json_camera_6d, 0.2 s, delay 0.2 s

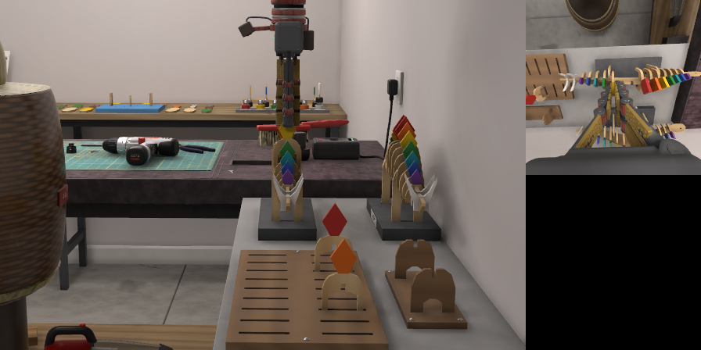R 48 -111 1482, 0 98 19, 1 -19 98, 5. Camera 382, 0 -98 -19
{"arm": {"position": [0.048, -0.111, 1.482], "rotation": [-1.000, -0.004, 0.014, 0.015, -0.193, 0.981], "gripper": 0.005}}

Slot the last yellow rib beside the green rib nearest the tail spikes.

{"arm": {"position": [0.048, -0.099, 1.485], "rotation": [-1.000, -0.004, 0.015, 0.015, -0.194, 0.981], "gripper": 0.000}}
